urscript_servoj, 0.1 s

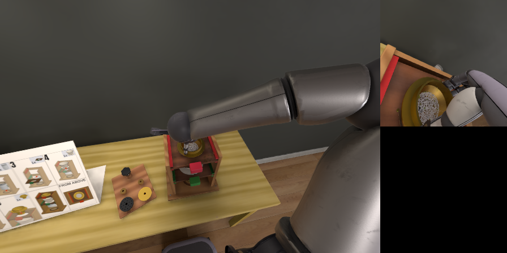R joints 153 26 44 127 -86 -68 117, 431 -82 302, 1 2 -100, 84 -54 0, 75, tips 14 -10 103, 17 78 107, 3 76 106, -10 76 102. Torso joints 804. Base. Head -11 46. Camera 130 -17 698, 68 -14 -72, -20 -98 0
servoj([2.6629, 0.4537, 0.7596, 2.2214, -1.4962, -1.1795, 2.0349])
rq_move(19)
set_thumb([0.014, -0.010, 0.103])
set_index([0.017, 0.078, 0.107])
set_middle([0.003, 0.076, 0.106])
set_ring([-0.010, 0.076, 0.102])
set_torso([0.804])
set_base([0.000, 0.000, 0.0000])
set_head([-0.1982, 0.7994])

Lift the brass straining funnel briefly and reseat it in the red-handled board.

servoj([2.6759, 0.4618, 0.7639, 2.2155, -1.4799, -1.1877, 2.0148])
rq_move(65)
set_thumb([0.015, 0.025, 0.104])
set_index([0.016, 0.060, 0.108])
set_middle([0.004, 0.063, 0.104])
set_ring([-0.010, 0.077, 0.102])
